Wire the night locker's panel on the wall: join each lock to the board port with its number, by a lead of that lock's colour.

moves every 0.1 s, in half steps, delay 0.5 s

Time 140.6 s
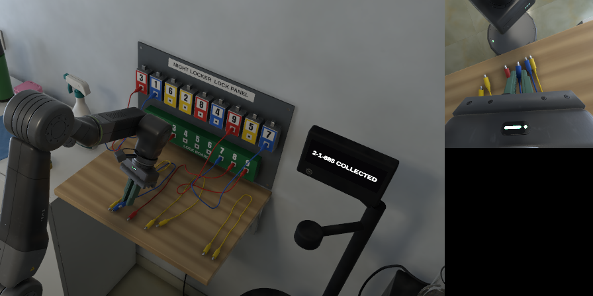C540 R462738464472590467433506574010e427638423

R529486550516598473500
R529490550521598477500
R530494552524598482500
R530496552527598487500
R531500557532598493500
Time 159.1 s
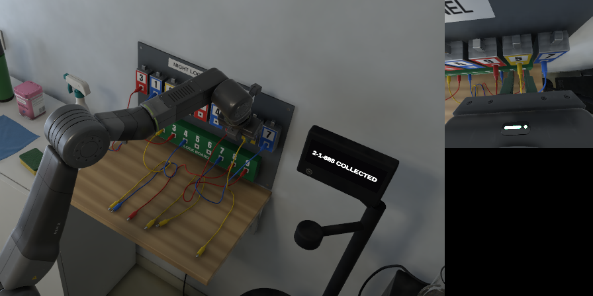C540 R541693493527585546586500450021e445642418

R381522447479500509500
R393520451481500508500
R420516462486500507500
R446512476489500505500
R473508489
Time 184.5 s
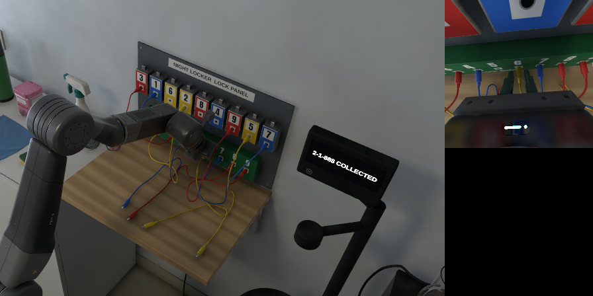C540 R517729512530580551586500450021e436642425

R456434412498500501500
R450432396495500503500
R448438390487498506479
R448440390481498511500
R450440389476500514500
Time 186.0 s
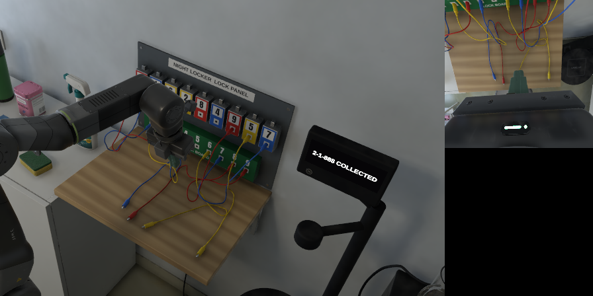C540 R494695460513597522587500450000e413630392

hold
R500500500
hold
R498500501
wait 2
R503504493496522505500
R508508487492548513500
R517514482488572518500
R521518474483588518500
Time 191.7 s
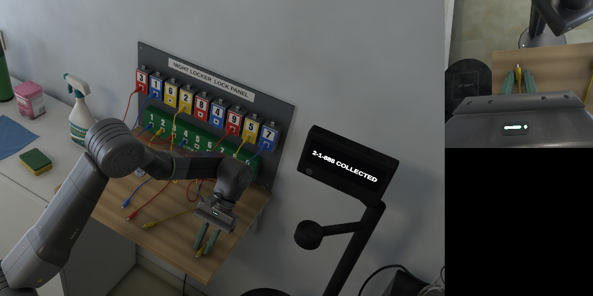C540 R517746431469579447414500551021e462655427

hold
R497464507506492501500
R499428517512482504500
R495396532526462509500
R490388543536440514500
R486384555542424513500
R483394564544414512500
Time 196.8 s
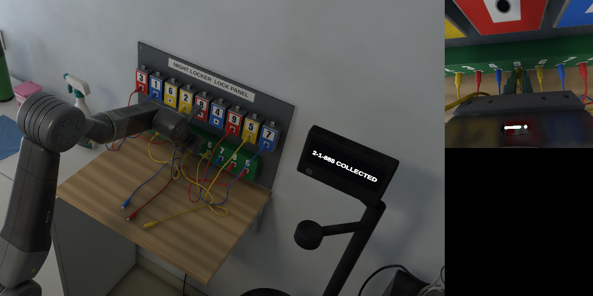C540 R507729518531579553587500450010e432641427

R487480480500500500500
R477462462497500502500
R461444435492500503500
R448438412487500506500
R439434399484498508500
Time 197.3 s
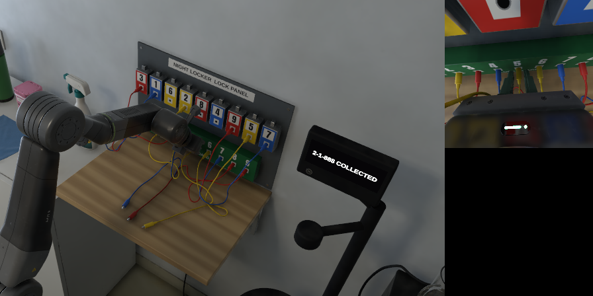C540 R507729517532577555587500450021e431640426

R437438395482498512479
R437440395478500514500
R440440396474500515500
R444438402472500516500
R451440415472502516500
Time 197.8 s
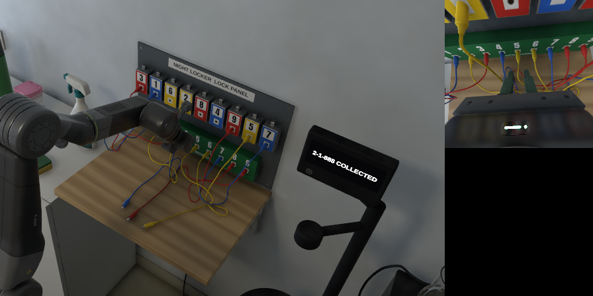C540 R498717502529582550587500450021e424634413

R464450440474502515500
R478462464479500512500
R492480484486500507500
hold
hold
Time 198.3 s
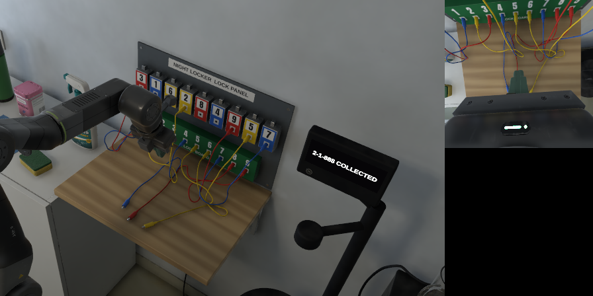C540 R481699474517594529587500450000e409629390

hold
hold
hold
hold
R500500500
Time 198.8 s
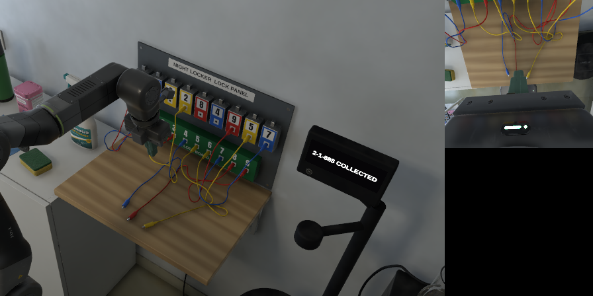C540 R479694469512597519587500450000e409629390

hold
R500500500
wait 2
R496504498493476500500
R492508496486448500500
R490516492479424502500
R488520489477408506500
R487522487478400510500
R485522488480396513500
R485526488485396517500
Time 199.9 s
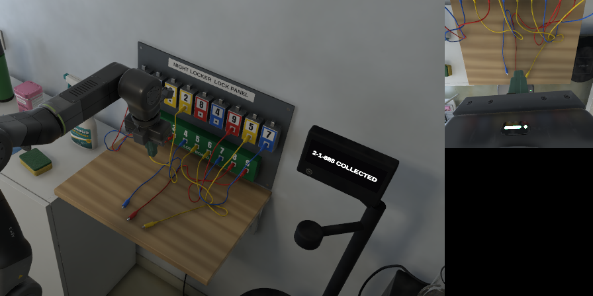C540 R479695469509598517592498461000e410629391

R485526488487398521500
R484528487492398524500
R484530487496398529500
R484532487498400533500
R485534488502402535500
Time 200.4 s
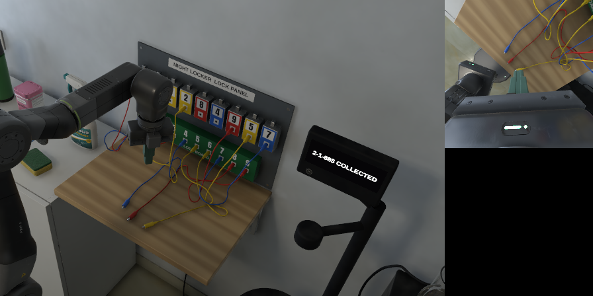C540 R475701466494600499589506545000e415630399

R485540488506402542500
R487546487508404545500
R487554487511410545500
R486560490512422543500
R490558492510448529500
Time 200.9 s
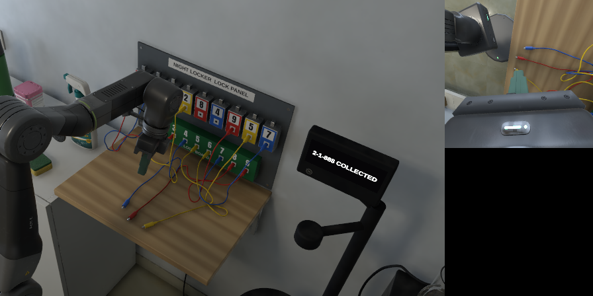C540 R472709463477595480514523596000e421633408

R495548496506474516523
R498528497503490505500
R499512498
R499504498
R499500498500500500500
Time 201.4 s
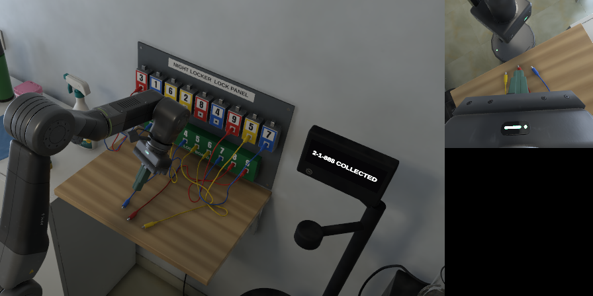C540 R469723460463586464435504576000e429637419

hold
hold
hold
hold
hold
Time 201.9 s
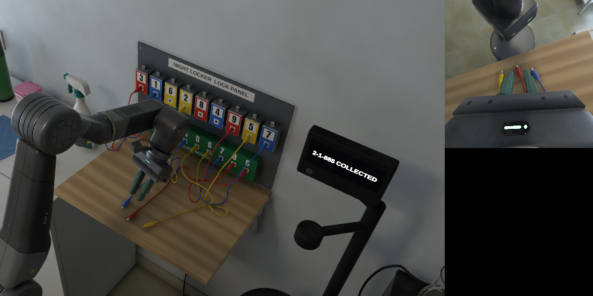C540 R468729460463585463429500571023e431639422

R496498498
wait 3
R497522495
R493544493500502500500
R492554491
R492552491500502500500
R493546493
R494536494
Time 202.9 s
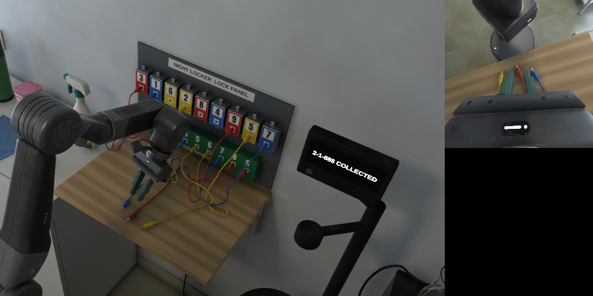C540 R468729460462585463429500571023e431639422

R495526496
R495518496
R498510497
R499504498
hold
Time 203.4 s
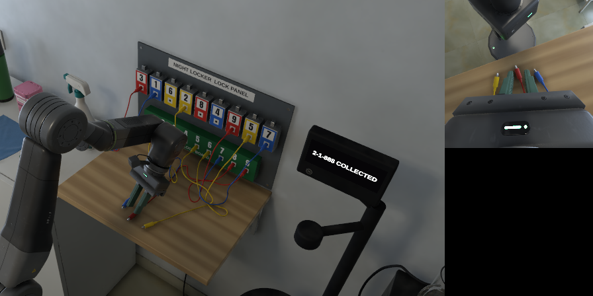C540 R467742458462585463430500572023e433641426

R499500498500500500477
hold
hold
hold
hold
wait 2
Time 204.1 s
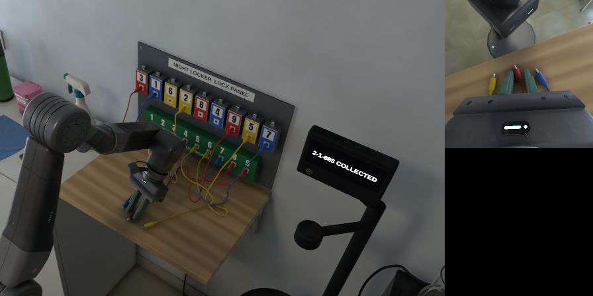C540 R466746458462585463430500572023e434642427

hold
R502468506499508496500
R509434513498520487500
R518408524497544471500
R528400534498568458500
R531408542501584454500
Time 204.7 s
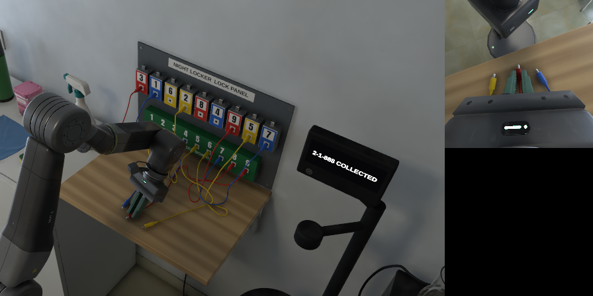C540 R466746457462585463430500572010e434642427

R532422544503590457500
R534434547506592462500
R534440547511594466500
R533446550514596471500
R533450550519596475500
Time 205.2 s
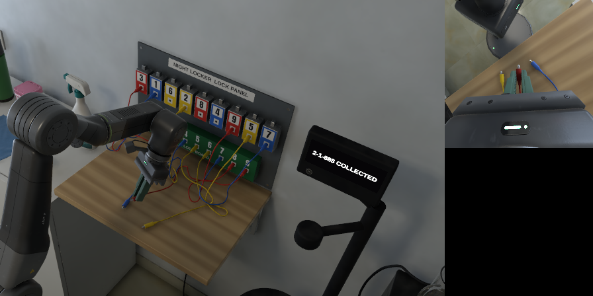C540 R470729463469591473457512589010e429637419

R534454552524596482500
R536456553527596487500
R538460557531596492500
R539462558535596496500
R541466562540594502500
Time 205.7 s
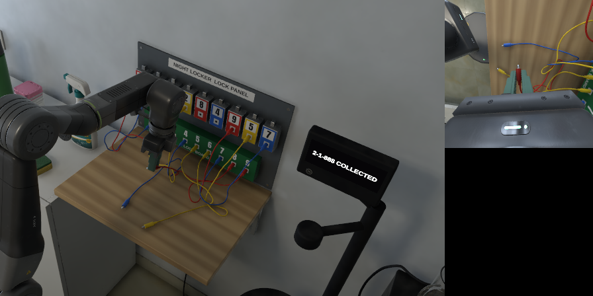C540 R479711476489599498543506590010e423634411

R544470567543590507500
R548478576547584512500
R548486579545574513500
R538496564530548509500
R526504545512520504500
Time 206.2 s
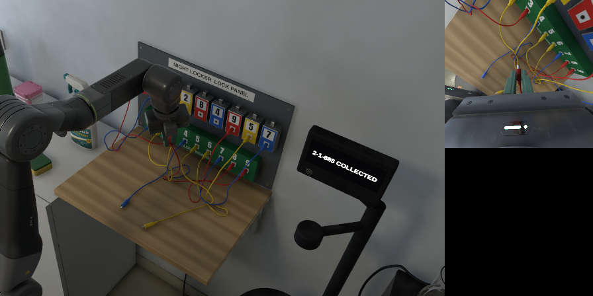C540 R491699492512596527598484513010e421633409

R514504524506506501500
R505504511
hold
hold
R499498498
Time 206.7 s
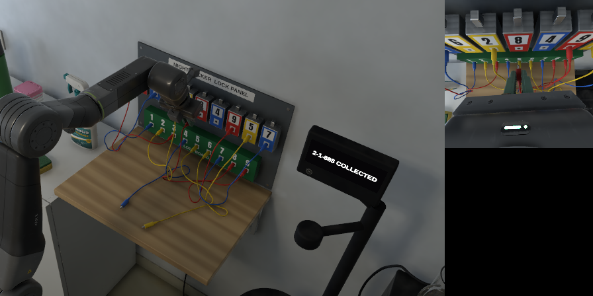C540 R502696509526585545588498452010e425635415

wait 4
R502498503502500499500
R507496510505500497500
R508496512
R506498508
R504498509
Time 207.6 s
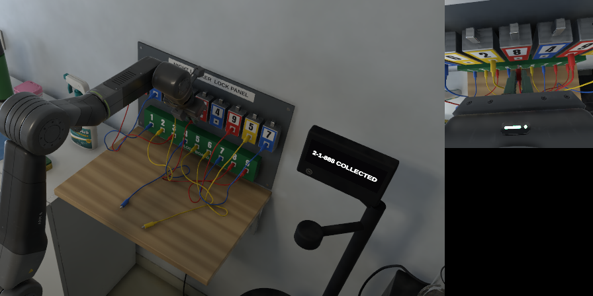C540 R504696513527585546587500450010e426636418

R505498511
R507498514
R508498516
R509498518
R511498519
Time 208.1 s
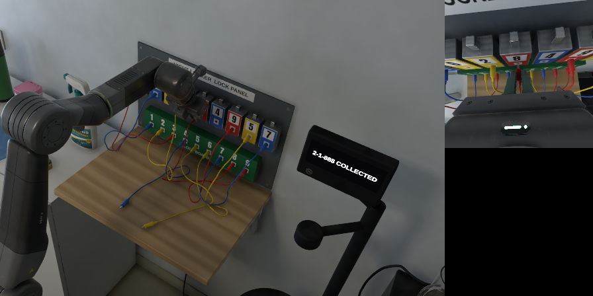C540 R506696516528583548587500450010e428637420

hold
hold
hold
R501498504
R496498498505500497511
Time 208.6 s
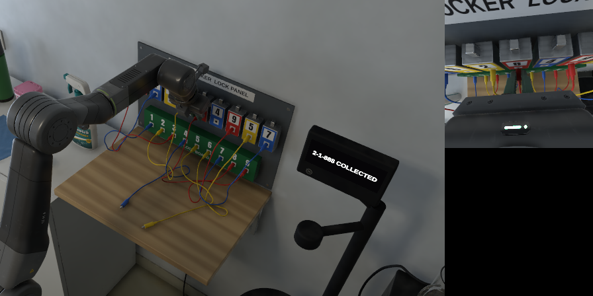C540 R507696518527584547587500450010e429639422

hold
R496498498
hold
R496494493500500500500
R487476477498500501500
R473458456495500503500
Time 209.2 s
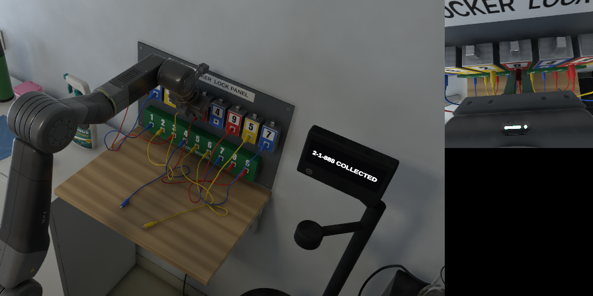C540 R507696518528584547586500450010e429638422

R449456421490500507500
R431470392482500509478
R419488376477500513500
R417508372474500515500
R422522379474500515500
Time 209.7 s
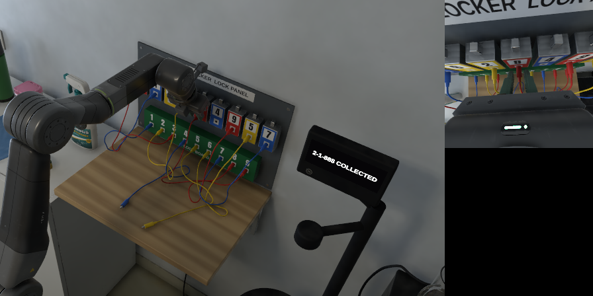C540 R505692514527584546587500450021e426636418

R427526390476500514500
R444522417481500511500
R462516443486500507500
R481510472492500506500
hold
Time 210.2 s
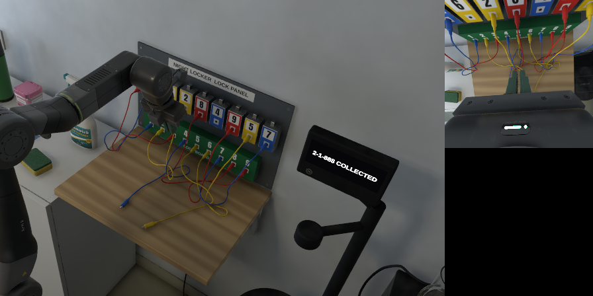C540 R487690486519593532586500450000e416631401

hold
hold
hold
hold
hold
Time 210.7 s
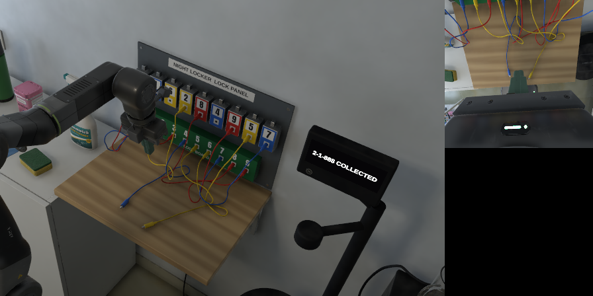C540 R476694470512597520586500450000e409629389

hold
hold
R500500500
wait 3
R494504499493478500500
R490510499486454500500
R487516502481430501500
R483520499478414503500
R482526498478408507500
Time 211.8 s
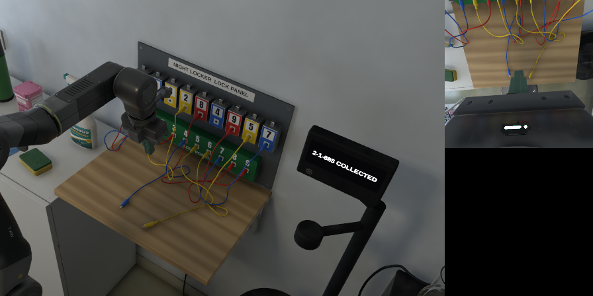C540 R477694470512597520586500450000e409629390

R481526501482406509500
R480528499484404513500
R480528499486404514500
R480530499489404519500
R478532500491404523500
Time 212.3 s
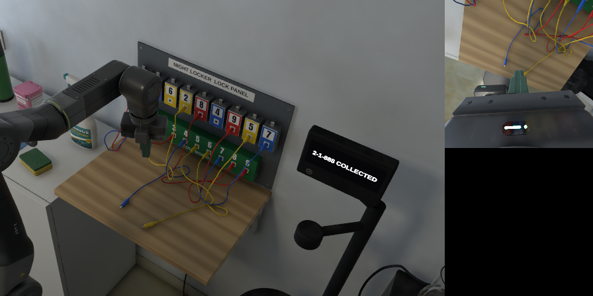C540 R474698470502600508600498504000e412630395

R478532500493406526500
R478534500496408529500
R480538499498408533500
R480540499502408535500
R480544499504410538500
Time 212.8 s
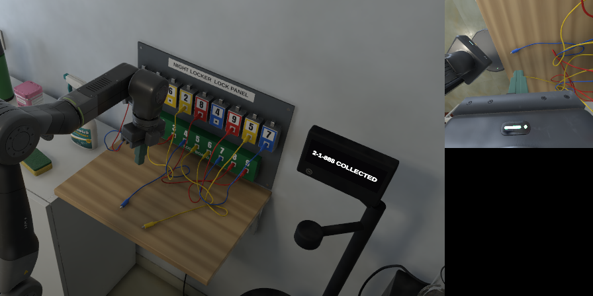C540 R469706470488599491560515579000e417631405

R480548499504412543500
R482558498507418543500
R486562497508430540500
R491556497505454526500
R494544499503480512523
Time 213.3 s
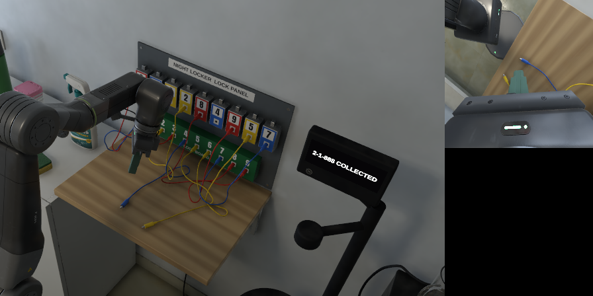C540 R464716471475593473475521594000e422635416

R496526498502494503500
R499512498
hold
R499500498500500500500
hold
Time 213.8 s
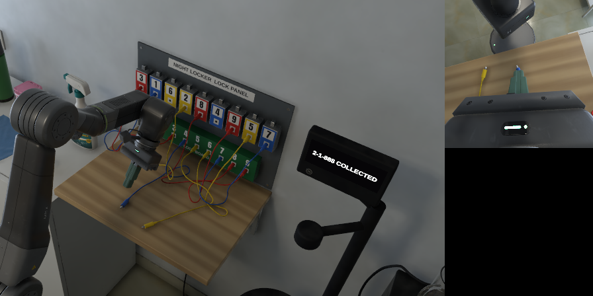C540 R460731471467585459423501563000e428641428

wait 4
R498496497
hold
hold
hold
R496524493498500501500
R491546489
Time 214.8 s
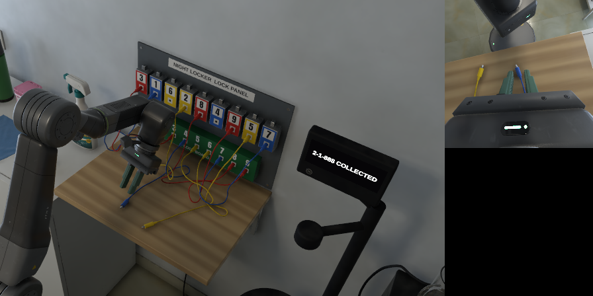C540 R460734471467585459422499562023e429642430

R491548489
R494536492
R496526493
R497518495
R498510497
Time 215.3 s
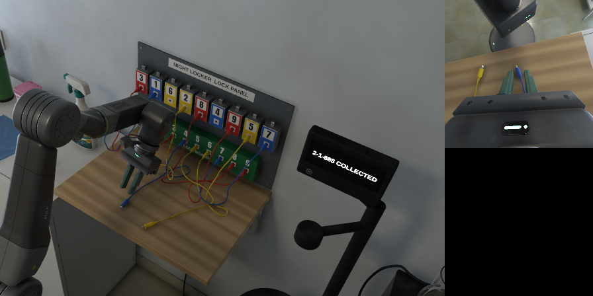C540 R460736470467585459422499562023e429642430

R499506498
hold
hold
R499500498500500500477
hold
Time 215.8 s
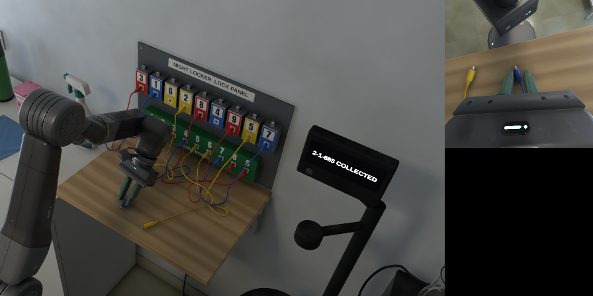C540 R458745468466584458422499562023e430643433

hold
hold
hold
R497500499500500500500
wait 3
R504468502501506497500
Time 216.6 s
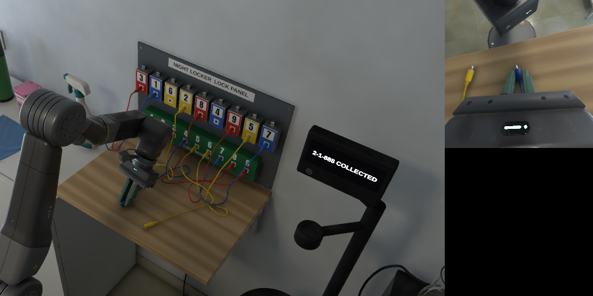C540 R459746468466584458422500562011e430644433

R513432508500514493500
R528404513501534480500
R539396515502556467500
R549398513502574460500
R554408509505584461500
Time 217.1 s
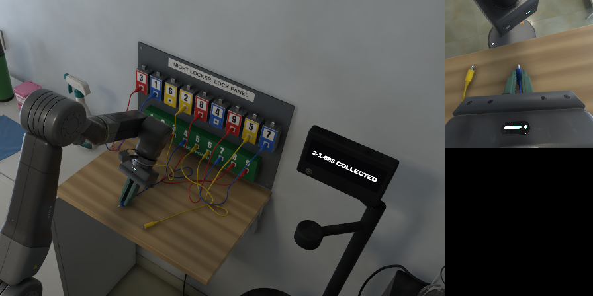C540 R459746468466584458422500563010e430644433

R555422507507590464500
R553432503509592467500
R551442504512592471500
R549448505514594474500
R549454508517594479500
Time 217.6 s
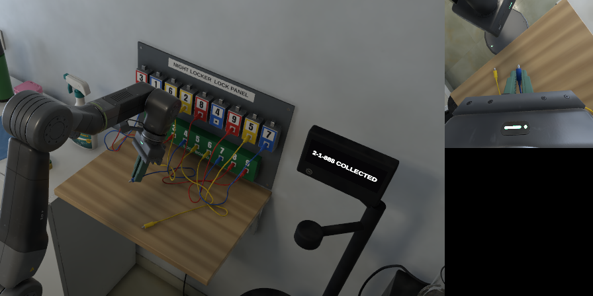C540 R468721472473593474460514591010e427638422

R548458511521594484500
R550462517524594489500
R552464523527594494500
R553470532531594499500
R554476541534594501500
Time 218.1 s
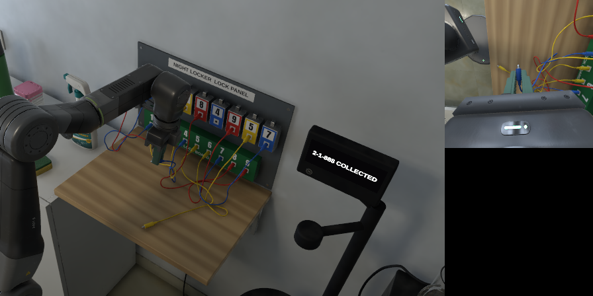C540 R483705474489599501546504589010e424634410

R558484558537590504500
R562490572539586508500
R566500584538576511500
R561506587534562508500
R543512572521536506500
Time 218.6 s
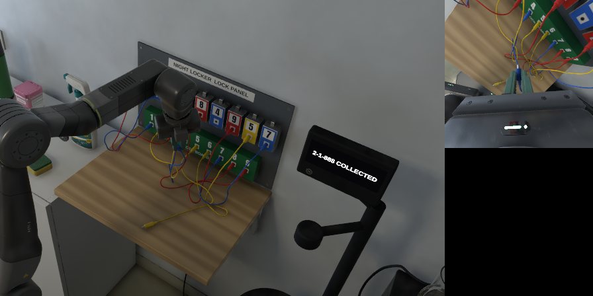C540 R497695480508596527597486521010e422632404

R525512548508514502500
R512506526
R505502511
R499500503
hold
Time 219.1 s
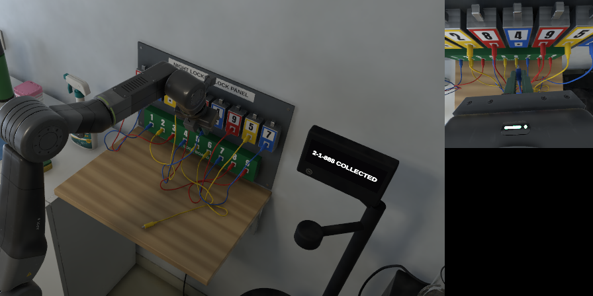C540 R513695501526586545588498452010e428635412

hold
R499498498
hold
hold
hold
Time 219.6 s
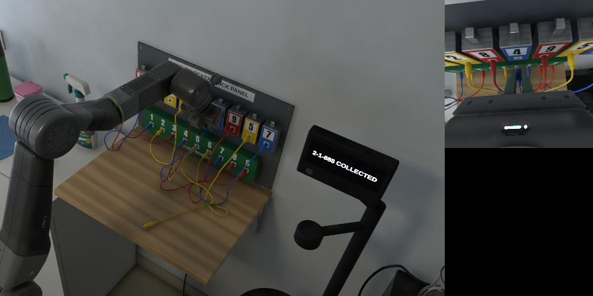C540 R516697506527585546586499450010e431637418

R501498504
R505498511498500501500
R506498513
R505498511
R504496509
R505498511
R504500514
R507500517
R508500519
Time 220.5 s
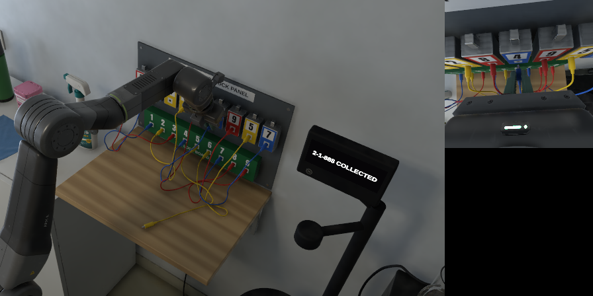C540 R518697508526586545586500450010e433639420

R508500519
hold
hold
hold
R501500504
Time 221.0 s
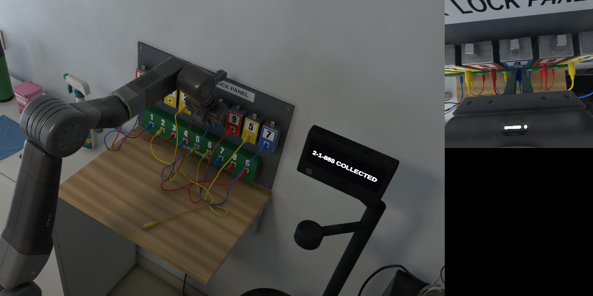C540 R519696510526586544586499450010e435640423

R496500498503500498511
hold
R496500498
hold
R496498498
hold
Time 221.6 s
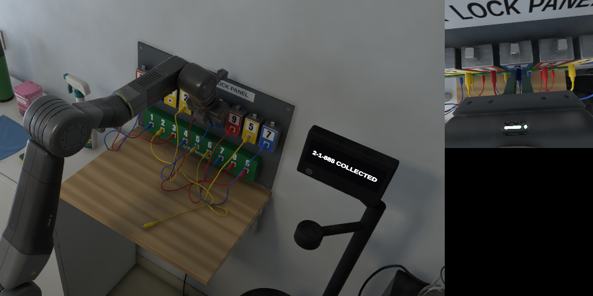C540 R520696511526586544586499450010e436641424

R494494494
R487476480498500501500
R471456457497500502500
R446454423490500507500
R424468394485500510479
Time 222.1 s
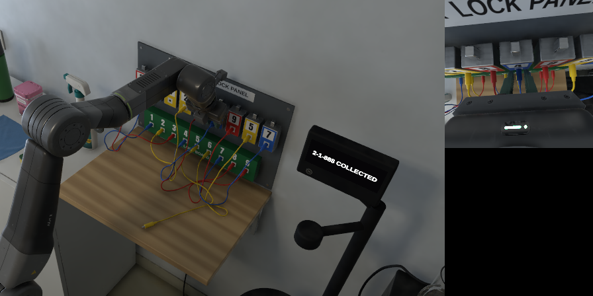C540 R519697511527586545586499450021e435640423

R413488380479500512500
R411508377477500513500
R412522383477500513500
R419526393479500512500
R438522419482500509500
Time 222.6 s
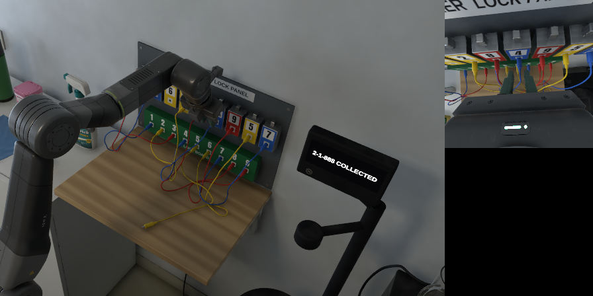C540 R511689499524588540586500450021e427634411

R459516446487500509500
R479510473
hold
R497500499
hold
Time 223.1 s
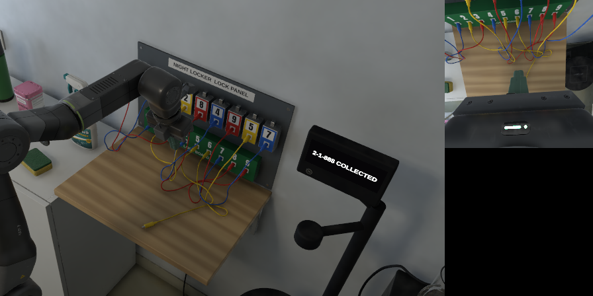C540 R490693470514596524587499450000e412630393

hold
hold
hold
hold
R498500501
hold
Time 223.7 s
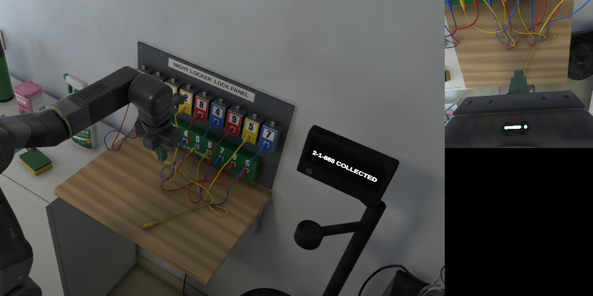C540 R486694465511597520587500450000e411629391

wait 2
R498504497493478500500
R497508492487454502500
R498514489482430505500
R496518486480414506500
R494522484481406511500
R493524483483404514500
R495526482488404518500
R494526480493404522500
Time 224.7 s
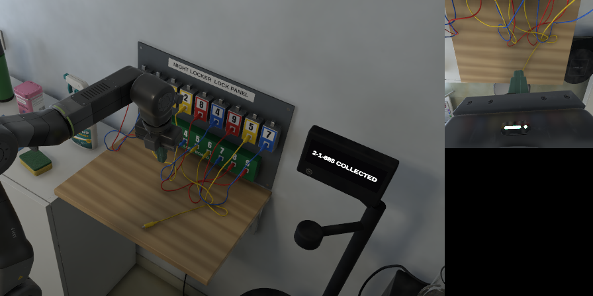C540 R486696464507599515596498471000e413630395

R494528480497406524500
R493530483502406528500
R493534483506406530500
R493536483508408533500
R492540481513410537500
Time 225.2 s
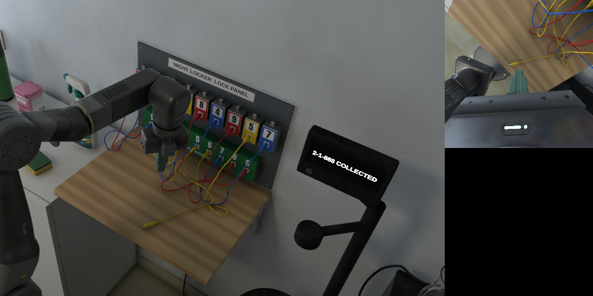C540 R485701460490600500588509546000e420631401

R493546483517412539500
R493556483519418540500
R494562487520430537500
R496556491514456524500
R497544495507480510521
